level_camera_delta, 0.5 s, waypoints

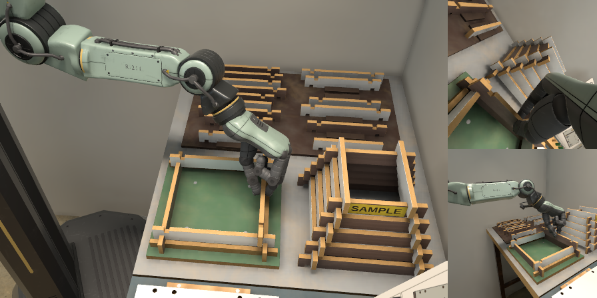R 62 734 584, -5 91 -41, 98 -4 -19, 0, tips 20 44 148, 22 67 150, 8 54 76, -14 52 68. Base. Camera 818, -2 73 69, 100 2 0

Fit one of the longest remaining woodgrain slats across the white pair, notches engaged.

R500508500500500500500t501510497i501490496m500499501r500500500 B500500500
